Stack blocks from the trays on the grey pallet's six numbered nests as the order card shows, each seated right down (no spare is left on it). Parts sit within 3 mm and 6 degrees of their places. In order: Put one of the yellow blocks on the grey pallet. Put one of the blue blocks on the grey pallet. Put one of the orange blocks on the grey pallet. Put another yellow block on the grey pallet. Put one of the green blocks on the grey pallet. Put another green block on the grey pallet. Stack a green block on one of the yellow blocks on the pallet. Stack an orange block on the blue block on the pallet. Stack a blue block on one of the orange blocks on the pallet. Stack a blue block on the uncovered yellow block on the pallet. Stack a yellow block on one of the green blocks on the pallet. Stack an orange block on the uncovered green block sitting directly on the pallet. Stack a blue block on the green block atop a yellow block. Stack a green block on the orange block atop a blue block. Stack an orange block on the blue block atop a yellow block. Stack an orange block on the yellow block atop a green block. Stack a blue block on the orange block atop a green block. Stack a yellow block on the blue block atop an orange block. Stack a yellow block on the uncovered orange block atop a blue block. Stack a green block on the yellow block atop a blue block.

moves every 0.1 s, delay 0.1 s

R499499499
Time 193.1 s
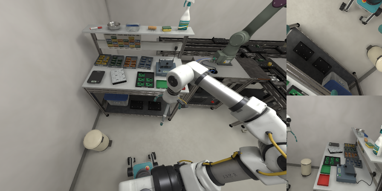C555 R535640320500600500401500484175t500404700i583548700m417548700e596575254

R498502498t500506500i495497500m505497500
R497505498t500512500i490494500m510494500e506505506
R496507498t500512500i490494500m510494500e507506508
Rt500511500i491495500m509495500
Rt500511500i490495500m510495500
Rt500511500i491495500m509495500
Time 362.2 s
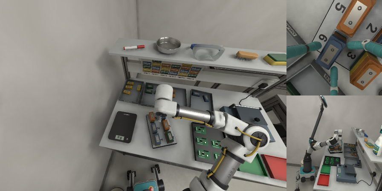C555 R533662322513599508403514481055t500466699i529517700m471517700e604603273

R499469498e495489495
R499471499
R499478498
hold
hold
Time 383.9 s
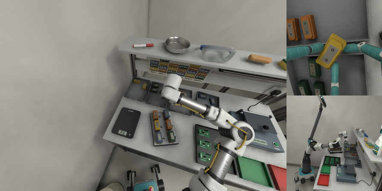C555 R553660353522595524419531451038t500472699i521513699m481513699e606612277

R484472436495518505500e504479483
R483482432494519506500e507484483
R482489425494520506500e511487481
R481493421494521507500e513489480
R482499425495520507500e514493481
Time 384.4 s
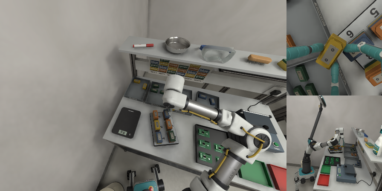C555 R547652326518597513407521472038t500472699i521513699m481513699e609604270

R484505434496517506500e515501486
R489510452497513505500e514507492
R493513471497508503500
R496510485
R497506493498502501500m499496500
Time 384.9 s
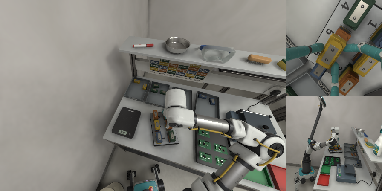C555 R542655305514599506402514490038t500472699i521513699m481513699e613605267

hold
hold
hold
R500501498503499501500
R501503497505499501500
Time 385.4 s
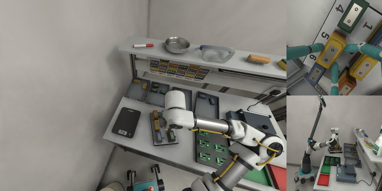C555 R541656304513599505401513490038t500472699i520513699m480513699e614605266

R501504497506499501500
R500505498
R499505499
R499505499
R499504499
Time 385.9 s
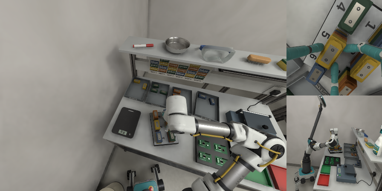C555 R542658305512599510401513490038t500472699i520513699m480513699e616607265

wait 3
R499499499t500504499i499497499m500498499
R499498499t500501500i501500500m500501500
Rt500499500m499501500
Rt500498500i502501500m498501500
Rt500498500i502501500m497501500
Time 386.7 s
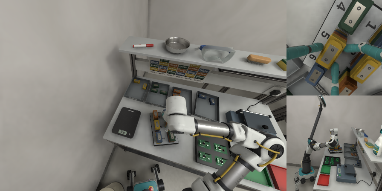C555 R542659305512599510401513490041t500470699i521514699m479514699e616607266

Rt500498500i503501500m497501500
Rt500496500i506503500m493503500
Rt500498500
Rt500499500i504501500
hold
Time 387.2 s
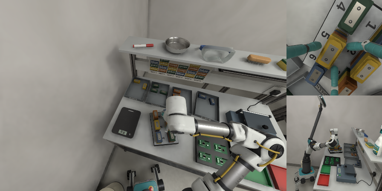C555 R542659305512599510401513490054t500466699i529517699m471517699e616607266

R499499498m499500500
hold
Ri501500501m499500501
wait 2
R500491498501500499500
R500483499502499499500
R500473505501496499500
R499469515500492498500
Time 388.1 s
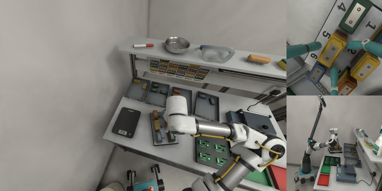C555 R542655305512599511402514489055t500466699i530517700m470517700e615606265

R500473536499485497500e485496512
R501482556499479496500e481502520
R502494571499473495500e479508526
R503506579499471494500e477509527
R503514583500469494500e476508526
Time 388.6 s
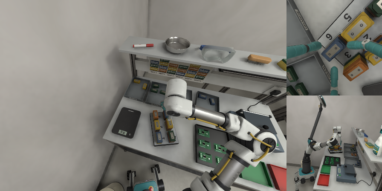C555 R543649326514598513409517462055t500466699i530517700m470517700e608606272

R503520585500467493500e474512528
R504526586501466493500e474516529
R504531586502466493500e473521531
R504533586503466494500e473523530
R504534583504466494500
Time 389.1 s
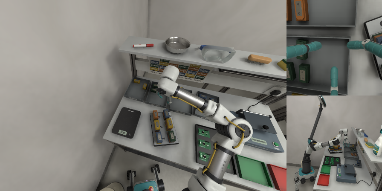C555 R544659360515597518436523427055t500466699i530517700m470517700e597611283

R504535572506469493500
R503535559507473493500
R502527539504481496500
R501517522500489499500
R500508509498495500500
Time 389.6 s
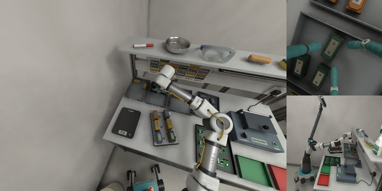C555 R546671382514596526465529411055t500466699i530517700m470517700e590619290

hold
hold
hold
hold
R499508498496502502500
R499517498493503503500
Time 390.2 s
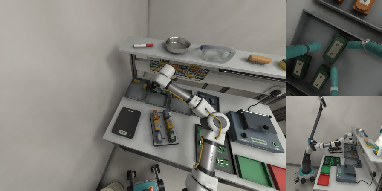C555 R545672383513596525467528410055t500466699i530517700m470517700e589620291

R499522499492503503500e489510508
R499521499494502502500
R499513499
R499506498
hold
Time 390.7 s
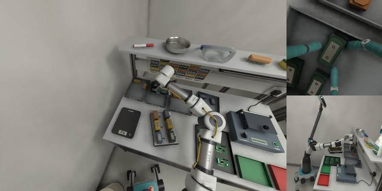C555 R545680383510598516463519409055t500466699i530517700m470517700e587622293

hold
Rt500502500i497499500m503499500
Rt500508500i495497500m505498500
Rt500505500i495497500
Rt500505500i495497500m504498500
R500499499500500500500t500499500i499500500m504497500
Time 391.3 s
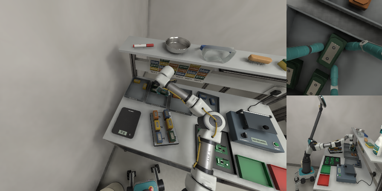C555 R545680383510598516463519409045t500471700i525514700m474515699e587623293

Rm504497500
R500497499501500500500m504497500
R499491497504500499500t500505499i495496498m503498499
R498483495507502498500t500509498i490494497m506496498
R495470486508507498500
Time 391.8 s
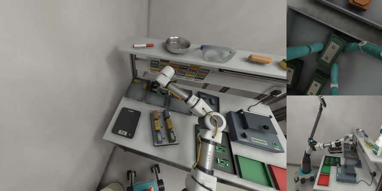C555 R546679382511598519463522410040t500471699i521513699m478514699e589622292

R491459475506513499500m506496498
R486456459500520501500i498496500m505495499
R481458444494525503500i499496500e497475489
R478461431492528504500i499495499m501495499e499472487
R475462423494530504500e503465480
